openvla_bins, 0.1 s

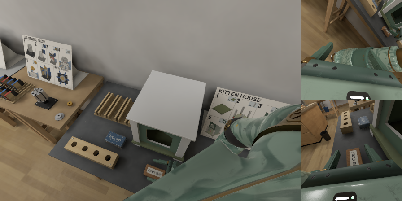R 11 329 703, -87 -1 50, 35 -73 59, 75. L -352 591 461, 23 -20 95, 91 -30 -28, 110. Base. Head -30 51. Camera 1618, 0 -63 -78

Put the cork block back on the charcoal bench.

128 118 116 128 128 128 175 128 128 128 128 128 128 255 128 128 128 128 128
